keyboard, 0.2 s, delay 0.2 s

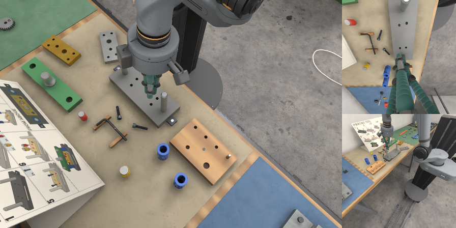R -26 574 305, -6 100 -7, 10 8 99, 2. Base. Camera 1564, 4 92 39, 100 -5 0

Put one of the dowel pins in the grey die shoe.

> d17 r27 s15 k6 j3 z15
